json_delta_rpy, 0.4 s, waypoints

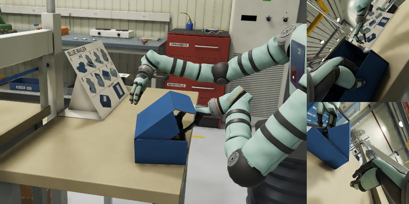R 617 -171 895, 17 32 -93, 9 94 34, 7, tips 13 29 105, 18 49 106, 3 49 105. L 417 -45 861, 44 4 -89, -89 12 -44, 9, tips 12 -29 104, 18 -52 105, 4 -49 105. Base. Camera 317 976 1255, 19 -94 -29, -98 -21 4

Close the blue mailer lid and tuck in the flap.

{"right": {"position": {"x": 0.0, "y": 0.1, "z": 0.0}, "thumb": {"thumb_x": 0.1, "thumb_y": 0.0, "thumb_z": 0.0}, "middle": {"middle_x": 0.0, "middle_y": -0.4, "middle_z": -0.2}}, "left": {"position": {"x": -0.2, "y": -0.1, "z": 0.0}, "grip": 0.00, "thumb": {"thumb_x": 0.6, "thumb_y": -9.2, "thumb_z": -1.4}, "index": {"index_x": 0.0, "index_y": 4.2, "index_z": -0.9}, "middle": {"middle_x": 0.0, "middle_y": 4.9, "middle_z": 0.2}}, "base": {"forward": -0.1, "left": -0.1, "turn_left": 0.0}}
